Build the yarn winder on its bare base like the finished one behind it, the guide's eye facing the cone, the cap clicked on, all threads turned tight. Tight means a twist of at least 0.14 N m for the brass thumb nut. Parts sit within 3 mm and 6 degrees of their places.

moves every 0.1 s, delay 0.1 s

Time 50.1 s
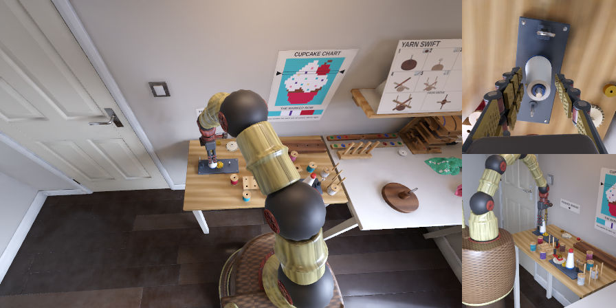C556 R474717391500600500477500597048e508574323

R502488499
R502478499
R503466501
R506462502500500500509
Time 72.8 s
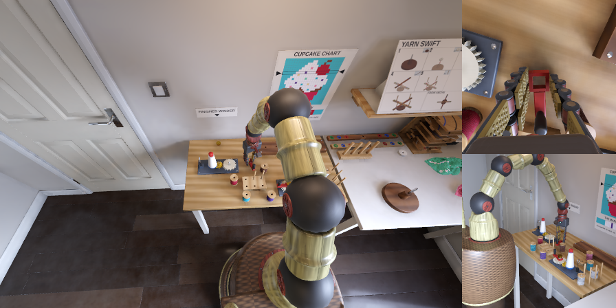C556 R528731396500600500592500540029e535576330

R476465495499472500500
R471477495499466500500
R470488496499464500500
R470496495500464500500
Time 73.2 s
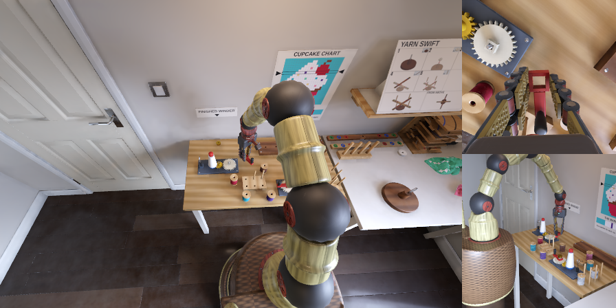C556 R518719395500600500570500572029e530570326

R470500495500464500500
R471504494500465500500
R472508494500466500500
R475511495500470501500
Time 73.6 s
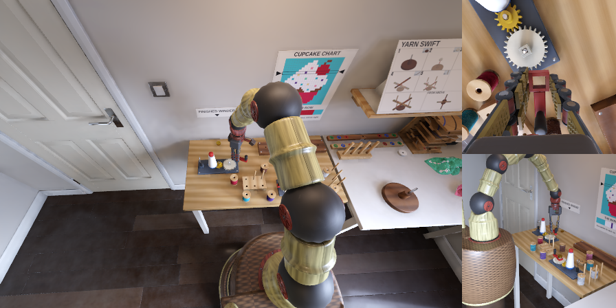C556 R505720393501600500522500598029e523572326

R480513495500476501500
R488513497501484501500
R494513498501491500500
R499508499
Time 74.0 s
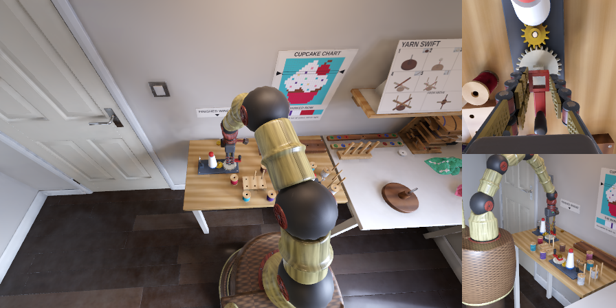C556 R499726392500600500497500600029e519576327

hold
hold
hold
R501499498501500502500
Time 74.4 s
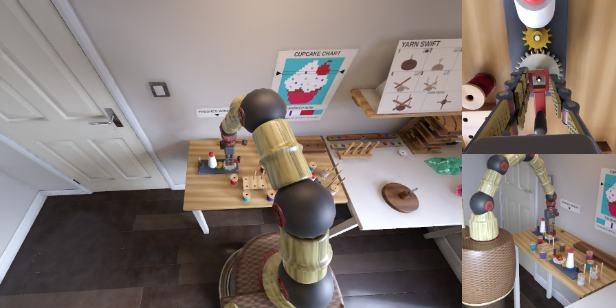C556 R498727392500600500496500600029e519577328

R502501497504500506500
R503502497507500508500
R504501498506500506500
R502502498
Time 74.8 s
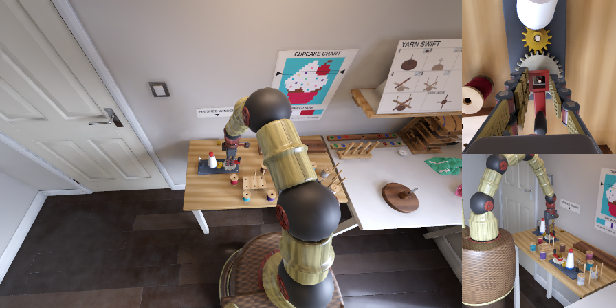C556 R499729392492599507496493600029e522575326

R500501500
R498501501
R498499502
hold
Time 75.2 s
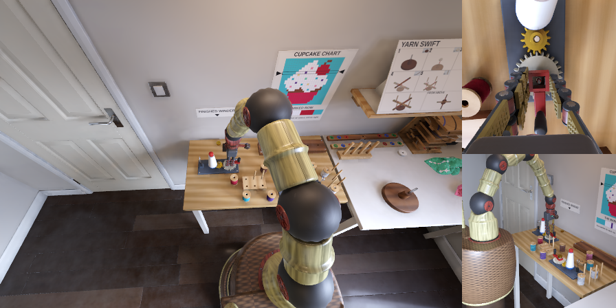C556 R498730392493599507496493600029e521576327

R499499501499500499500
R499500501498500498500
R500503500497500496500
R500504499497500496500
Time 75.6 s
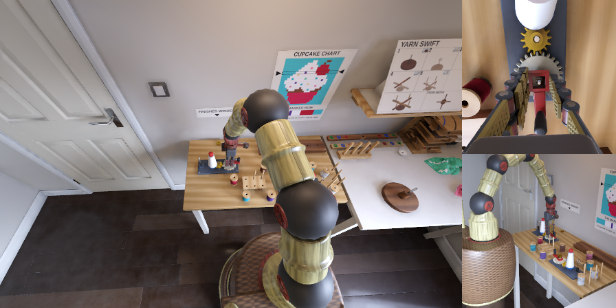C556 R498731392497600503496497600029e520578328

R501505499497500497500
R501504499497500498513
hold
R501499499
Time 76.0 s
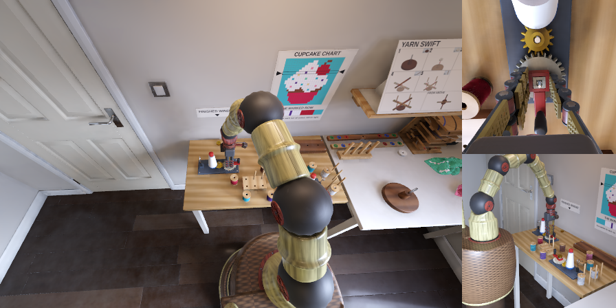C556 R498733392500600500496500600029e518580330

hold
hold
hold
hold
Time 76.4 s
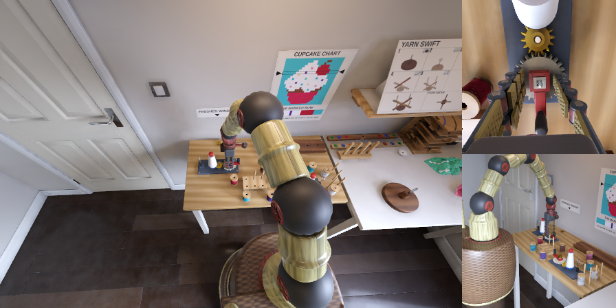C556 R498733392500600500496500600042e518580330

hold
R501489499
R500479501500500500503
R496470512
R491470523
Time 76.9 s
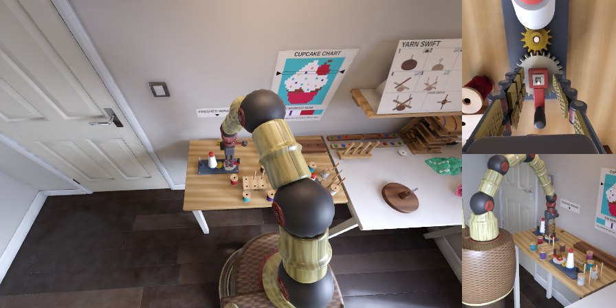C556 R497726394500600500496500600042e519577328

R485476538
R480484547
R478492552
R478497552
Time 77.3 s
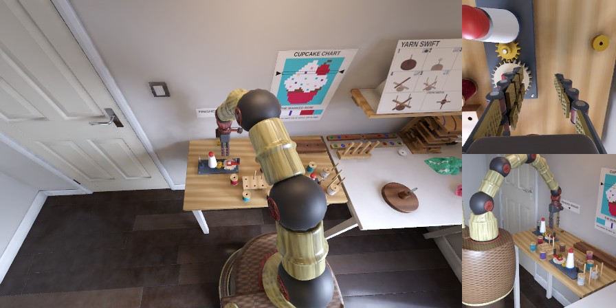C556 R490720412500600499496501600045e516583334

R479502550
R481507547
R485514538
R489520527
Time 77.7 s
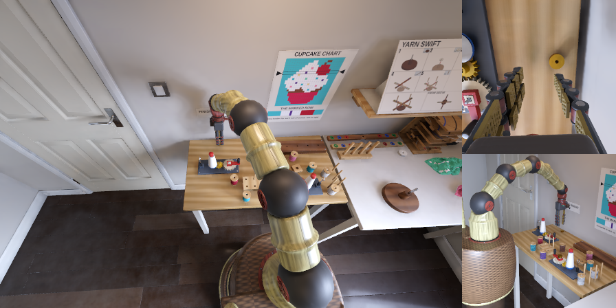C556 R482724432500600499496501600045e512601344

R494521513
R498517503
R501509499
hold
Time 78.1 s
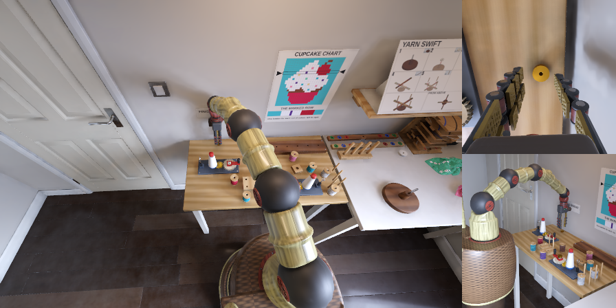C556 R481730434500600499496501600045e511609346

hold
hold
R501507499
R501515499500500500473
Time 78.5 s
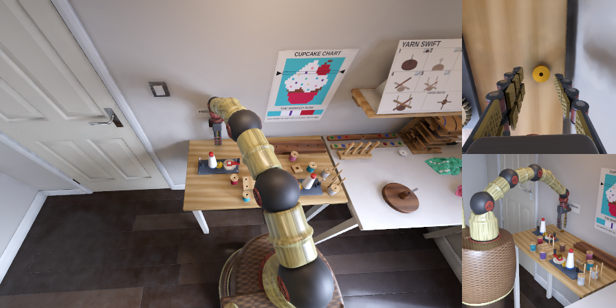C556 R481731434500600500496500600045e511610347

R502520498
R501516499
R501508499501500500500
hold
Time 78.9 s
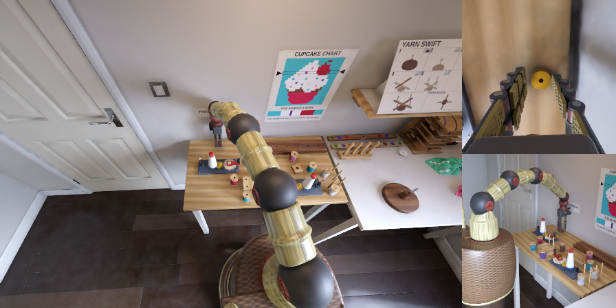C556 R481739434500600500496500600031e511615347

hold
hold
hold
hold
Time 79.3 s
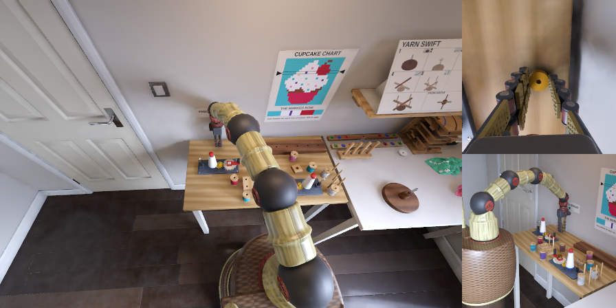C556 R481739434500600500496500600028e511615348

hold
R501487498
R502476497
R503460494500497500500
R507455486500492500500
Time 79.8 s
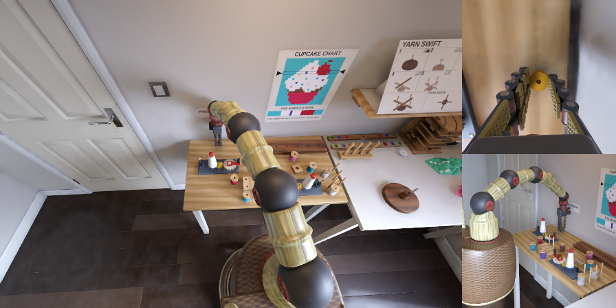C556 R481733433500600500495500600028e511608346

R512455473500483500500
R518463459499474500500
R522475449499468499500
R524486445499465499500
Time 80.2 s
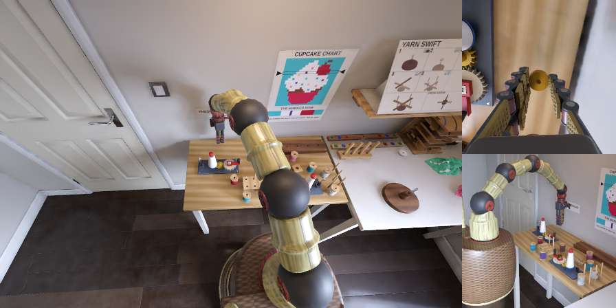C556 R486717422499600501469499595028e515586336

R525498443499464499500
R524504446499464499500
R521509453499469499500
R517511462499476500500
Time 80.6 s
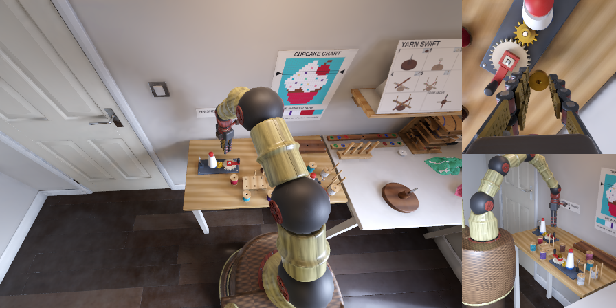C556 R495717401500600501428499569028e519574327

R511514476499485500500
R507514487499492500500
R503509495
R501502498500499500500
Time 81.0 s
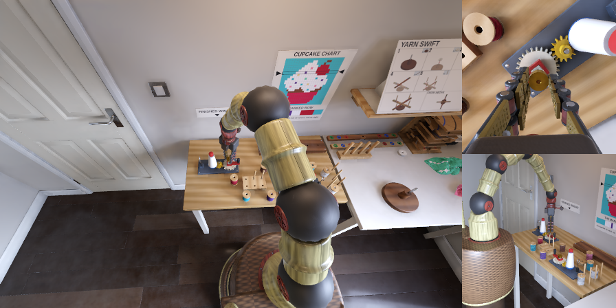C556 R498723392500600500416500554028e520574326

R501498499
hold
hold
R501498500
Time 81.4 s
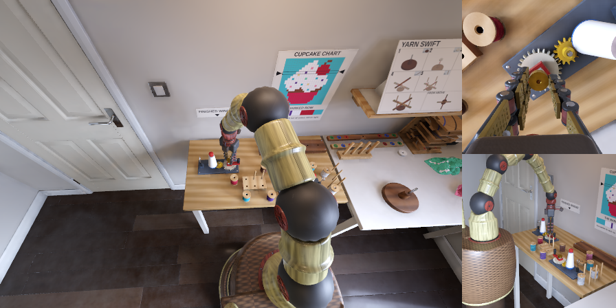C556 R498724392500600500416500554028e520574326

R501500501
R501502501
R501503500
R501503499
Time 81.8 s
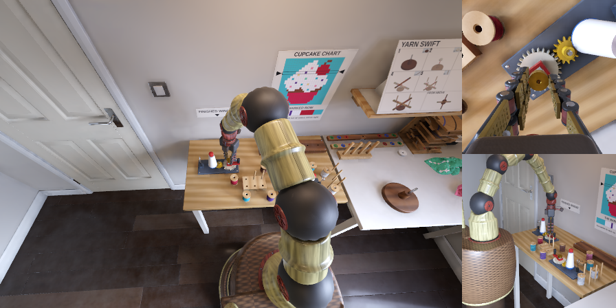C556 R498724393500600500416500554028e520575327

R501503499
R501503499
R501503499
hold
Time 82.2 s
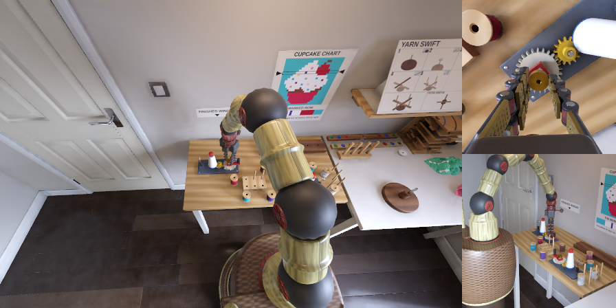C556 R498726393500600500416500554028e519577328

hold
hold
R502498499500503500500
R502498498500509500500
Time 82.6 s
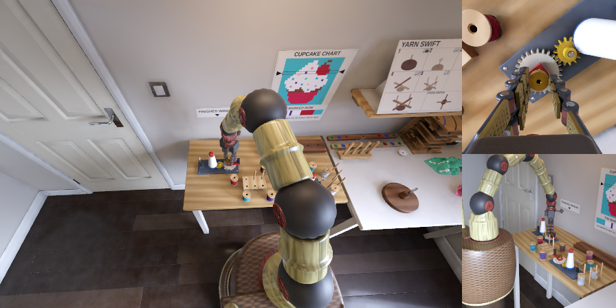C556 R498727392500600500416500555028e519577328

R502498498500526500500
R501498498500544500500
R501498498500555500500
R501498498500557501500
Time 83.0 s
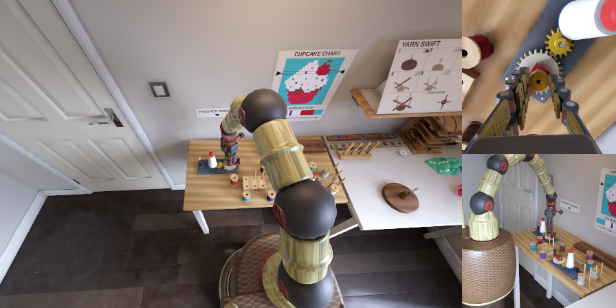C556 R498727392500600500454500589028e519577327

R501498499500557501500
R501498499500557501500
R501498499500557500500
R501498499500556500500
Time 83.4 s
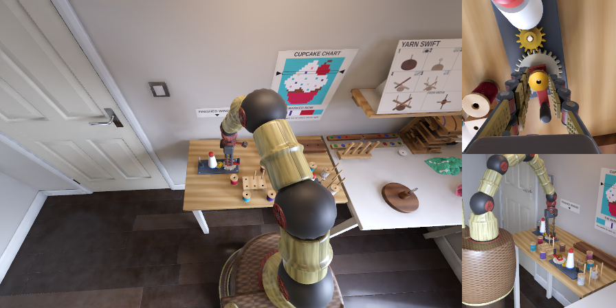C556 R498727392500600500531500595028e519577328

R501498499500556501500
R501498499500557501500
R501498499500557501500
R501498499500557501500
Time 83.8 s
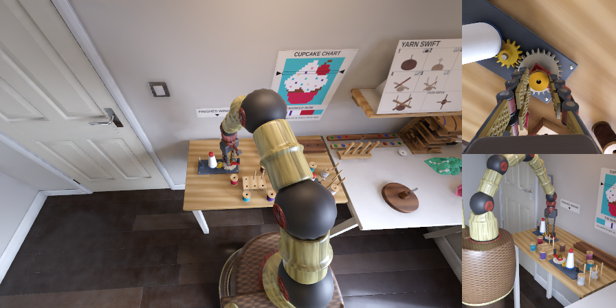C556 R498727392500600500589500546028e519577328

R501498499500557501500
R501498499500557501500
R501498500500557501500
R501498500500557501500
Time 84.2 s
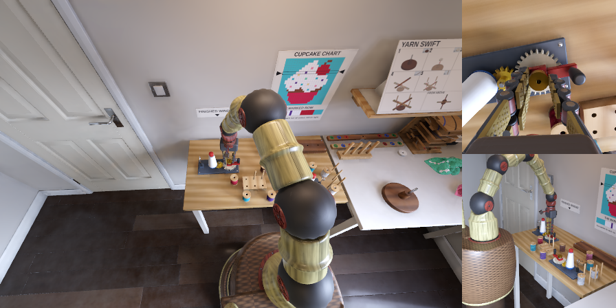C556 R498727392500600500592499461028e519577328

R501498500500557501500
R501498500500557501500
R502498500500557501500
R502498500501557501500
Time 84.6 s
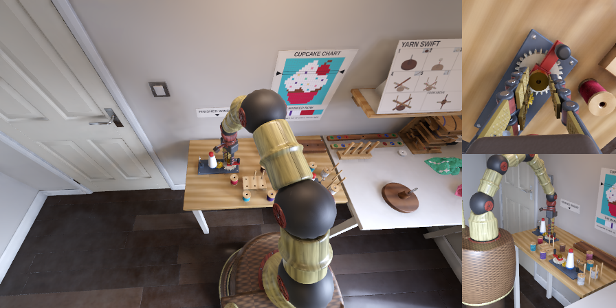C556 R498727392500600499546499411028e519577328

R502498499501557500500
R502498499500557500500
R502498499500556500500
R502498499500556500500
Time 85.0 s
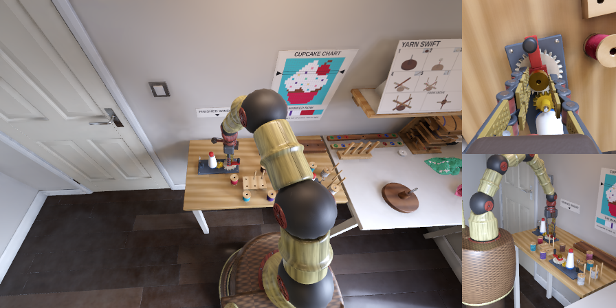C556 R498727392499600500469500405028e520577328

R502498499500557500500
R502498499500554500500
R502498499499535500500
hold
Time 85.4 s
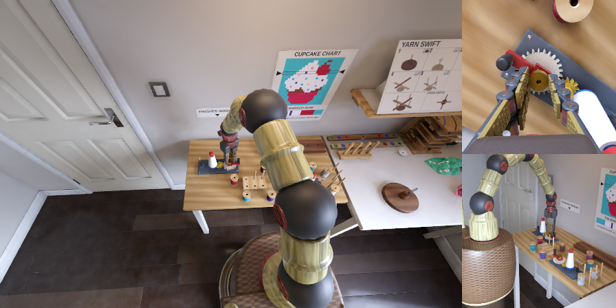C556 R498727392500600500416500446028e520577328

R502498499500502500500
hold
hold
R502498499500500500500
R501498499
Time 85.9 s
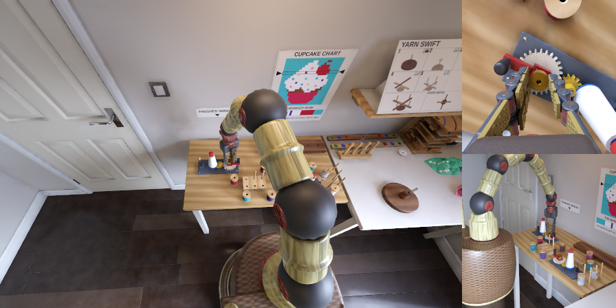C556 R498727392500600500415500448028e520577328

hold
R501498499500499501500
hold
hold
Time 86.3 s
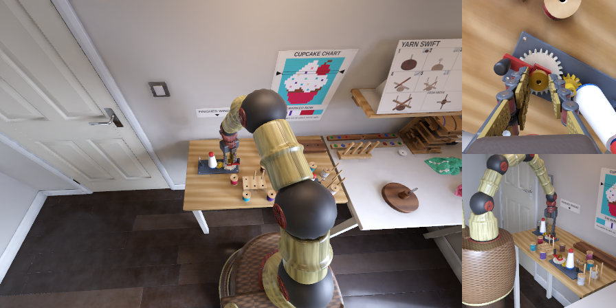C556 R498727392499600500415499448028e519577328

R501498499500500500500
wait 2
R501498499500497500510
R502498499500491499509
R502498499500473499500
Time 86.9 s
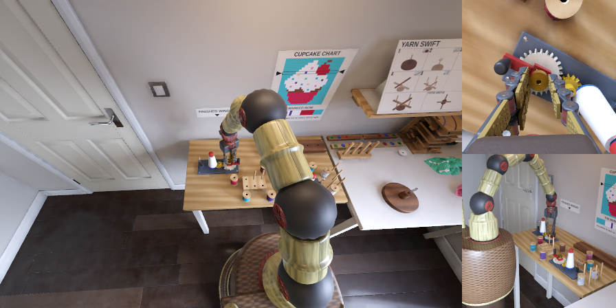C556 R498727392500600500418500443028e519577328

R502498499500454500500
R502498499500443500500
R501498499500441500500
R501498499501441499500
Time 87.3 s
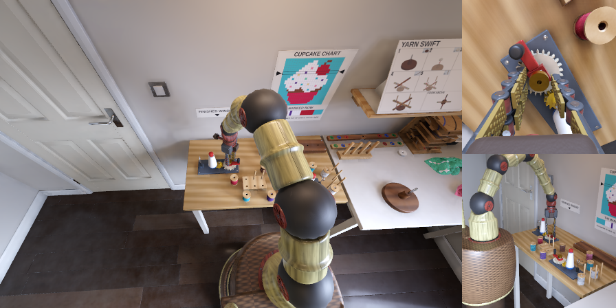C556 R498727392500600500473499404037e519577328

R501498499501441499500
R501498499500440500500
R501498499500440500500
R501499499500441500500
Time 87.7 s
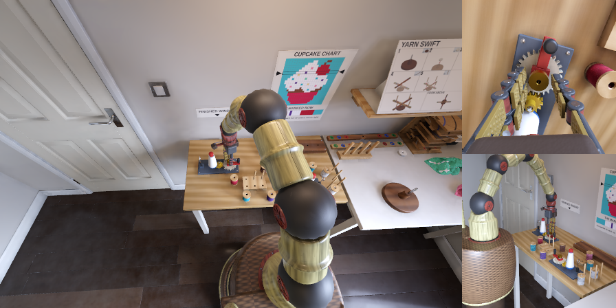C556 R498727392500600500553500415037e519577328

R501498499500441500500
R501498499500441499500
R501498500500441500500
R501499499500441500500
